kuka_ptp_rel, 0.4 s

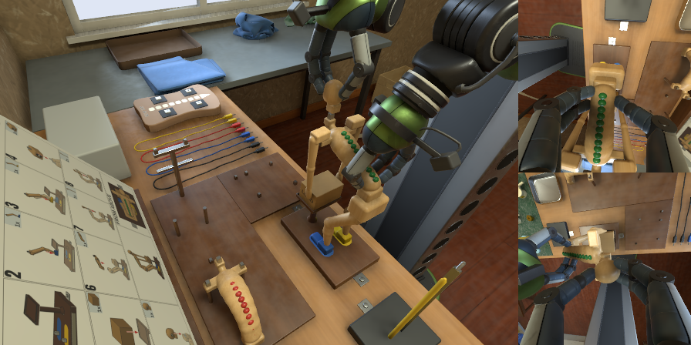R joints -26 2 124 46 -102 128, 379 32 334, -2 14 -99, 13 -98 -14, 24, tips 0 -20 144, 12 21 146, -12 22 146. L joints -12 -21 129 -4 -73 -158, 367 144 231, -7 -15 -99, 99 10 -9, 27, tips 0 21 143, 12 -21 145, -12 -25 146. Torso joints 816. Base. Camera 669 382 558, -30 -66 -69, -92 40 2

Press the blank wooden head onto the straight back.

R: PTP_REL {A1 -0.08, A2 -0.65, A3 -0.48, A4 -0.45, A5 1.04, A6 -1.18}
R: GRIP(9.1)
R: SET_index({index_x 0.0, index_y -1.0, index_z -1.0})
R: SET_middle({middle_x 0.0, middle_y -0.2, middle_z -1.0})
L: GRIP(11.8)
